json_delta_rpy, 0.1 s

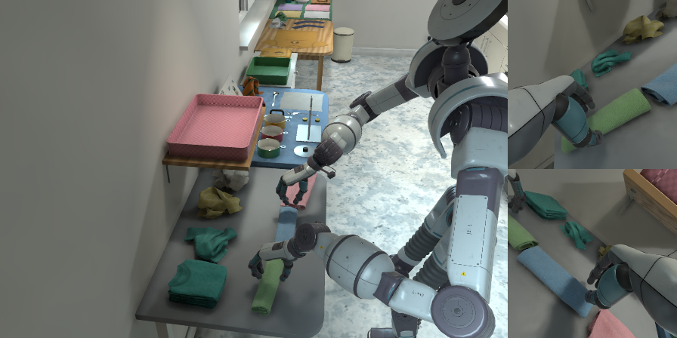R 527 -68 841, 9 -1 -100, 98 18 8, 15, tips 21 40 154, 30 75 154, 6 76 154. L 561 288 801, 6 0 -100, -99 12 -6, 55, tips 21 -21 153, 30 -96 154, 6 -97 154. Base. Camera 456 1285 1892, 13 -82 -56, -99 -15 -1

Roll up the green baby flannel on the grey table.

{"right": {"grip": 0.12}, "left": {"position": {"x": -2.4, "y": 0.1, "z": -0.9}, "rotation": {"roll": -0.2, "pitch": -1.0, "yaw": -0.1}, "grip": 0.31, "thumb": {"thumb_x": 0.0, "thumb_y": -2.6, "thumb_z": 0.0}, "index": {"index_x": 0.0, "index_y": 4.4, "index_z": 0.0}, "middle": {"middle_x": 0.0, "middle_y": 3.4, "middle_z": 0.0}}}
